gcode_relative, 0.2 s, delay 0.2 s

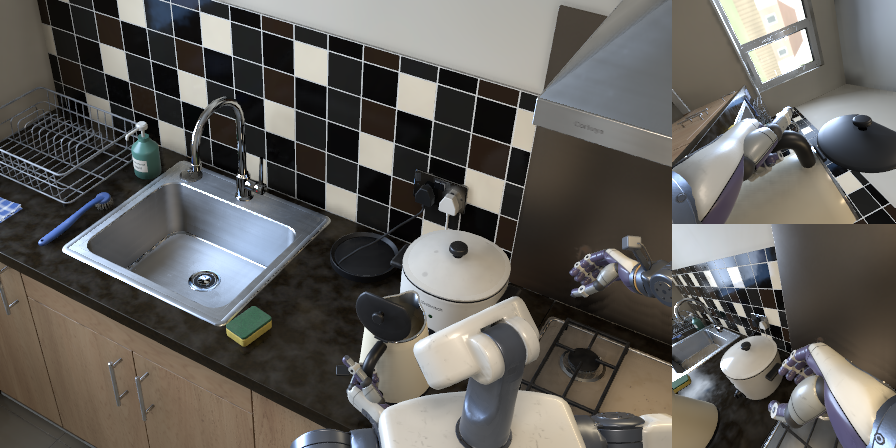R 489 -307 356, 23 67 -71, 95 -33 0, 40, tips 15 19 124, 21 74 125, 4 74 125, -12 75 122, -28 77 110. L 451 91 220, 90 -30 33, -31 -95 -3, 0, tips 65 -95 80, 22 -37 70, 5 -37 59, -12 -36 59, -29 -47 69. Base. Camera -710 304 1479, 78 -9 -62, -10 -100 2

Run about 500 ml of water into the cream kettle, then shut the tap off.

T2 M100 (index) 0.0 0.7 -1.0
T2 M100 (middle) 0.0 -0.4 -1.2
M100 (base) 21.9 30.6 -0.7
